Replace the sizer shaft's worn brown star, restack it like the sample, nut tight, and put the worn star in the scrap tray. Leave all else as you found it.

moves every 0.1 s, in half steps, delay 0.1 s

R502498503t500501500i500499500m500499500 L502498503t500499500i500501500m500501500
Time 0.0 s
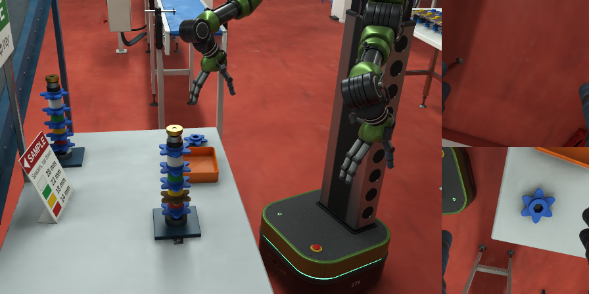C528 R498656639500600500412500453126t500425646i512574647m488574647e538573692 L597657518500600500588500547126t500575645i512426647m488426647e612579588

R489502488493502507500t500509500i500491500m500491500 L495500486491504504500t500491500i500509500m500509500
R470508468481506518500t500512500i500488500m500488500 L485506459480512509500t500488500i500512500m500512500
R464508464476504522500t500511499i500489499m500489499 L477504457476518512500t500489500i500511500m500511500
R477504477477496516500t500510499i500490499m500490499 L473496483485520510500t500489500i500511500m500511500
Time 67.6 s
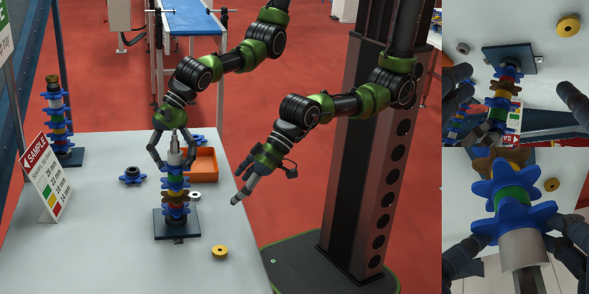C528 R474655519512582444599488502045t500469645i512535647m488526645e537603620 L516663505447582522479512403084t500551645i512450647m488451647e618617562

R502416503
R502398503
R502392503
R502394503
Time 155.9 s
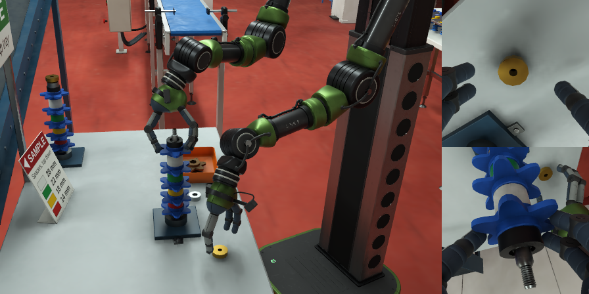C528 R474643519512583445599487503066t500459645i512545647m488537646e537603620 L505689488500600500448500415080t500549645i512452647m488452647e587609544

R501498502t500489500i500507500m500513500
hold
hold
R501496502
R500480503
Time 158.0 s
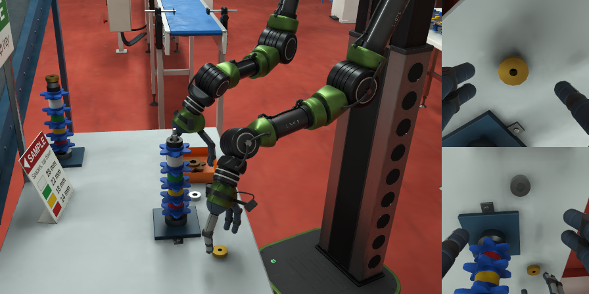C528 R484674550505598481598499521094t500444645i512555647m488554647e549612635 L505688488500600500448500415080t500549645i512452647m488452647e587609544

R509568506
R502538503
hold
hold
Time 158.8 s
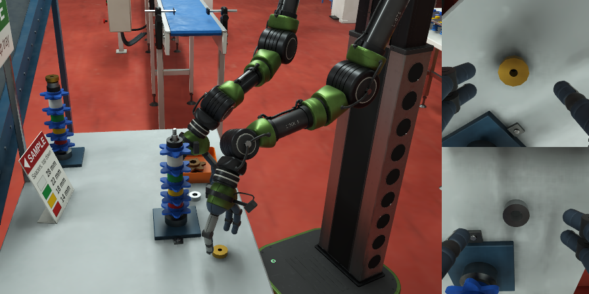C528 R486690552503599487597500523090t500446645i512554647m488552647e548611633 L505690488500600500448500415076t500547645i512454647m488454647e587609544

R502538503t500510500i500489500m500495500 L500538503t500499500i500500499m500501500
R501536502i500497500m500497500 L501536504t500495500i500504500m500504500
R503530500i500498500m500497500 L502530503500500500500t500498500i500503500m500503500
R504520502t500504500i500497500m500496500 L502518503t500494500i500505500m500505500
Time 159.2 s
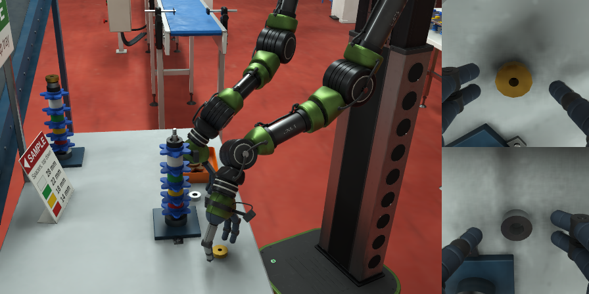C528 R486697552503599487597500523068t500458646i512543647m488544647e547610631 L504697488500600500448500415068t500542645i512457646m488458647e584608543

Rt500511498i500491499m500491499 Lt500500501i500501500m500501500
Rt500499500i500498500m500499500 L501500502t500501500
Rt500496500
hold
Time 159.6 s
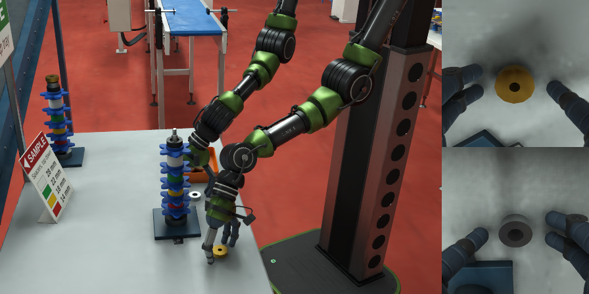C528 R486699552503599487597500523059t500462645i512538646m488538646e546610630 L504698489500600500448500415065t500541646i512460647m488460647e583607542

Rt500505500i500496500m500495500 Lt500496500i500504500m500504500
Rt500512500i500488500m500488500 Lt500488500i500512500m500512500
Rt500512500m500488500 Lt500488500i500512500m500512500
Rt500512500i500488500m500488500 Lt500488500i500512500m500512500
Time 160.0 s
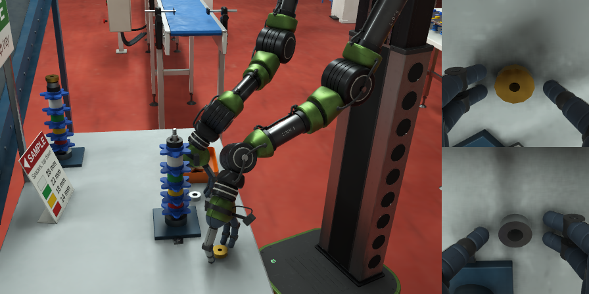C528 R486699552503599487597500523049t500467645i512533647m488533647e546610630 L504699489500600500448500415051t500535646i512466647m488467647e583607542

Rt500512500i500488500m500488500 Lt500488500i500512500m500512500
Rt500511500i500488500m500488500 Lt500497499i500502499m500503499
Rt500504499i500496499m500496499 Lt500493498i500504499m500505499
Rt500509497i500494498m500492497 Lt500488495i500509497m500509497
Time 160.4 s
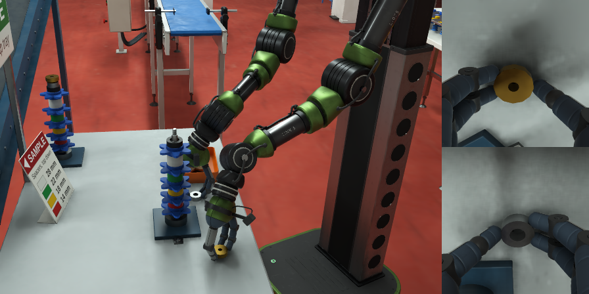C528 R486699552503599487597500523026t500478646i512521647m488522647e546610630 L504698489500600500448500415034t500526646i512475646m488475647e583607542

Rt500515493i500490496m500488495 L501498502t500485495i500512497m500512497
Rt500515494m500487496
R501494502t500511497i500492498m500490497 L501494502t500486495i500513496m500513496
R501482502t500510497m500489497 L501484502
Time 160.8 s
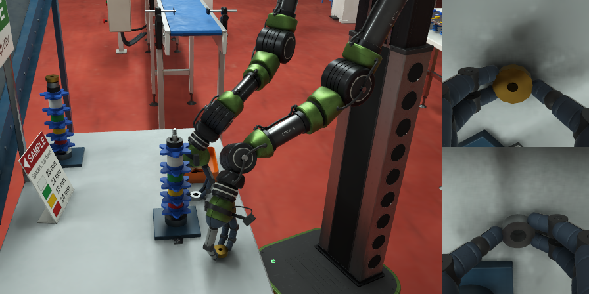C528 R486699552503599487597500523024t500480644i512520646m488522647e546610630 L504699489500600500448500415031t500523644i512476646m488476646e583607542

R500462500 L501466502
R500432500 L501440502
R500406500 L501416502
R499382498t500512496i500491497m500488496 L500396497
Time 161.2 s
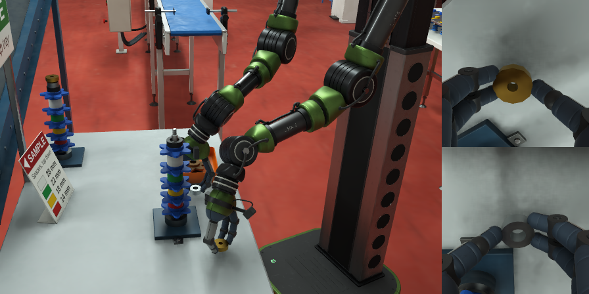C528 R486689552503599487597500523025t500479645i512520646m488522647e549611633 L504690488500600500448500415030t500523644i512476646m488477646e586609544

R499372496t500514495i500490497m500487496 L503384493
R497366492t500515494i500489496m500485495 L501378484
R498364490 L502378479
R496364488t500515495 L502378474
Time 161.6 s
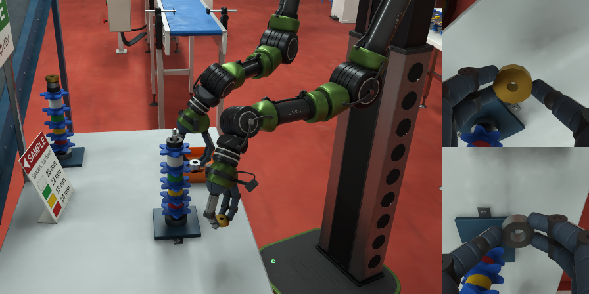C528 R485666550503599486597500523024t500480644i512520646m488522647e549612634 L504669486500600500448500415030t500523644i512476646m488477646e589610545

R496364488 L502378472
R496364488 L501378470
R496366488 L501378470
R492370474 L501380473
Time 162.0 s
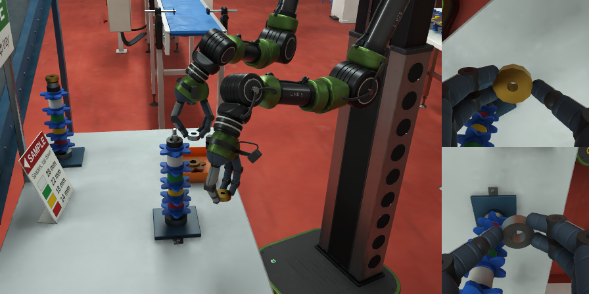C528 R485645548503599486597500523023t500480644i512519646m488522647e547610631 L504651481500600500448500415030t500523644i512476646m488477646e587609543

R486382456 L502386474
R475410425 L502406479
R467444404 L501430484
R465474400 L501460492
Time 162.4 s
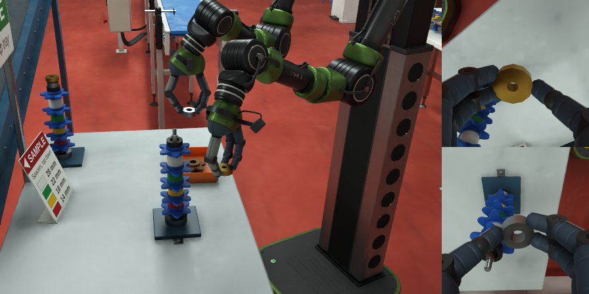C528 R481626539503599487597500523023t500480644i512519646m488522647e541604620 L505632477500600500448500415030t500523644i512476646m488477646e582606538

R467492411 L500480497
R474500431
R482502449
R491502472
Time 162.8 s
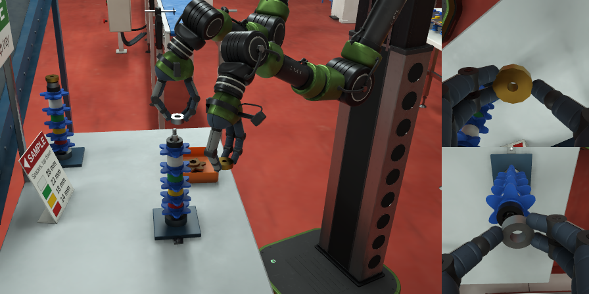C528 R476625523503599487597500523023t500480644i512519646m488522647e535594607 L504629475500600500448500415030t500523644i512476646m488477646e581604536

R498500490 Lt500487496i500514496m500513496
hold
hold
hold
R499502506498500497500
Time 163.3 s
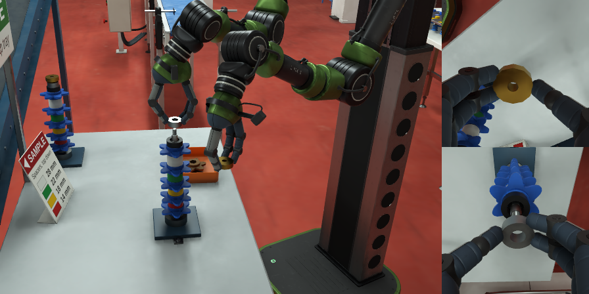C528 R475625520503599487597500523023t500480644i512519646m488522647e533591604 L505629476500600500448500415030t500523644i512476646m488477646e581604536

R499508508497500495500
R499518508497500495500
R500528507
R501532504
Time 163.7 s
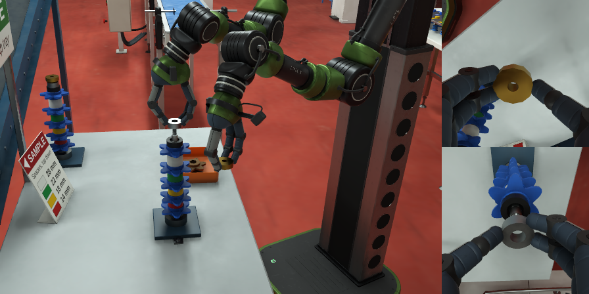C528 R474626520505599485597498523023t500480644i512519646m488522647e533592605 L504629476500600500448500415030t500523644i512476646m488477646e581604536

R501534504
R500530503
R501526504
hold
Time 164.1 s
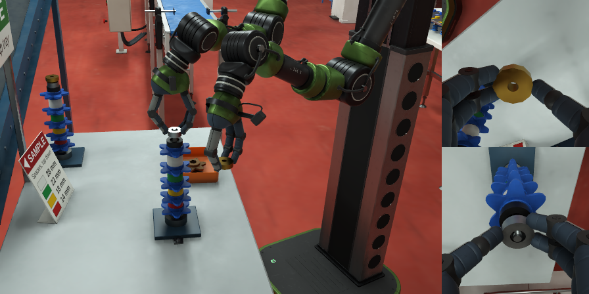C528 R474633521506599485597498523023t500480644i512519646m488522647e533593606 L504629476500600500448500415030t500523644i512476646m488477646e581604536

R502504503
hold
hold
Rt500514495i500491497m500484494
Rt500511497i500493498m500488496
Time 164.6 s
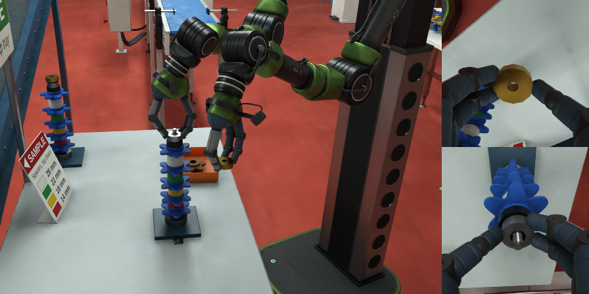C528 R474635521506599485597498523023t500480644i512519646m488522647e534593606 L504629476500600500448500415030t500523644i512476646m488477646e580604536

R501498504t500504499i500498499m500496499
Rt500499500i500501500m500501500
Rt500498500i500502500m500502500
Rt500497500i500503500m500503500
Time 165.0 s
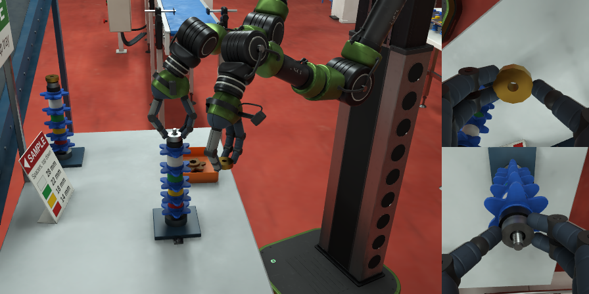C528 R474635521506599485597498523026t500478645i512520646m488523647e534593606 L504629476500600500448500415030t500523644i512476646m488477646e581604536

Rt500496500i500504500m500504500
Rt500488500i500513500m500511500
Rt500480501i500520501m500518500
Rt500475501i500526501m500524500
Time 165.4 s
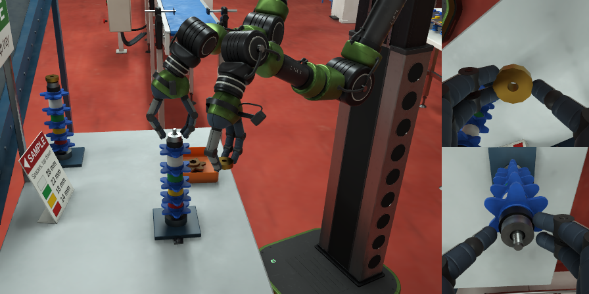C528 R474635521506599485597498523043t500470645i512529646m488531647e534593606 L504629476500600500448500415030t500523644i512476646m488477646e581604536

Rt500478500i500523500m500521499
Rm500514499
hold
hold
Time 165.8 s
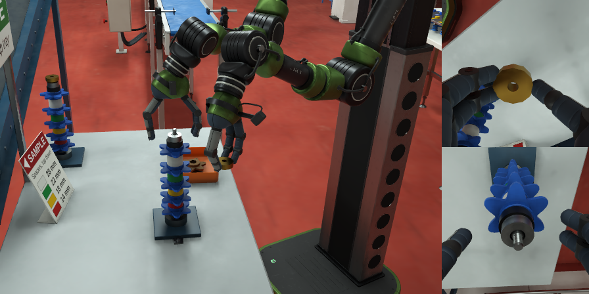C528 R474635521506599485597498523091t500445646i512554647m488554646e534593606 L504629476500600500448500415030t500523644i512476646m488477646e581604536

Rm500501500
R501496502 L499496506
R501482502 L489492520500506500500
R501464504 L475488542500512500500
R498450518496502501500 L458482569500520500500
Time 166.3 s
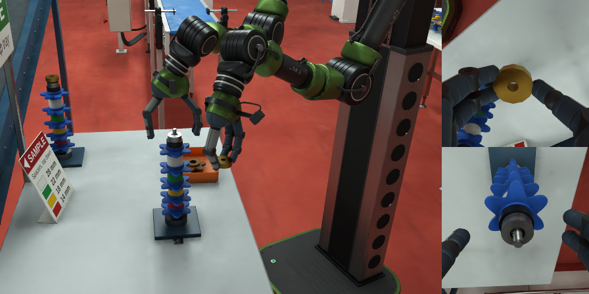C528 R474633521506599485597498523094t500444645i512555646m488555646e534593606 L503628477500600500446500416030t500523644i512476646m488477646e580604536

R493448539490504500500 L444478590500526500500
R486462571483508497500 L434478605500532500500
R480476594476510497500 L430480610500534500500t500487497
R483494612471514496500 L428486611500534500500
